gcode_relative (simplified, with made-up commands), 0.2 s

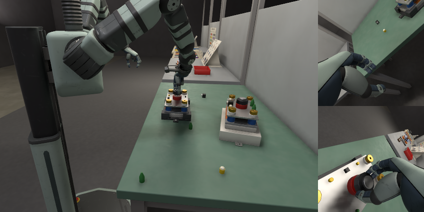R 482 -34 961, 0 0 -100, 26 96 0, 37, tips 13 14 105, 20 64 105, 6 63 105, -9 36 47. L 374 389 1015, 0 -1 -100, -94 34 -1, 37, tips 12 -15 105, 20 -64 105, 5 -64 105, -8 -34 55. Base. Camera 53 -863 1248, 34 86 -37, 93 -37 1

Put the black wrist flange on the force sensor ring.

T1 G91 G1 X0.1 Y0.4 Z-2.5 A0.0 B0.0 C0.0 S22.5
T1 M100 (thumb) -0.5 -1.4 0.0
